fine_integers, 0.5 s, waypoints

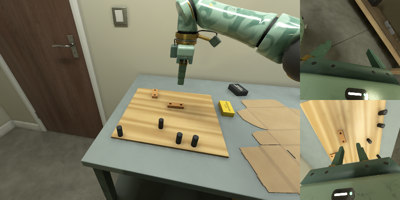R 634 -242 1022, -1 0 -100, -91 42 1, 38. L -113 357 383, -86 -8 -51, -27 91 31, 110. Base. Head -14 34. Camera 223 -22 1237, 80 -20 -56, -25 -97 0
63418,-24163,102232,16933,-26427,-112,3824,-11267,35720,38334,4807,-20533,-1648,11000,0,0,0,-2483,5992

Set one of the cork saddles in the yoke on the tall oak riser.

67484,-25764,93995,17142,-26369,-20,3823,-11263,35721,38329,4807,-20533,-1646,11000,-5,3,-1,-2481,5992
